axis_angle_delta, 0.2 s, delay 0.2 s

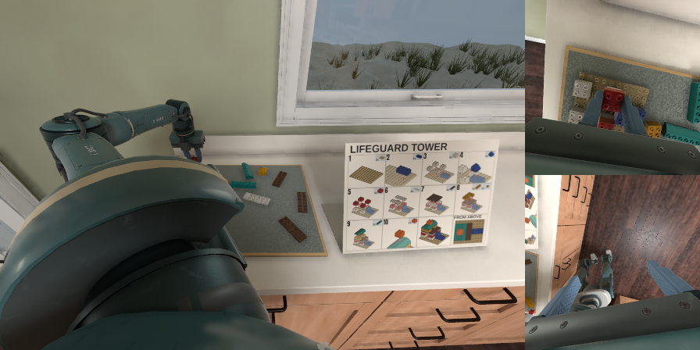R 384 -272 465, 0 0 -100, 0 -100 0, 110. L 201 767 87, 10 15 -98, 84 -55 0, 31. Base. Head 57 37. Camera 76 73 498, 43 67 -60, 84 -54 0

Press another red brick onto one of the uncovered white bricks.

right position: 0.0 0.0 0.0
left position: -5.2 2.5 -0.4; rotation: 0.00 0.00 -1.00 1.0; gripper: 0.0
base: 0.0 0.0 0.0
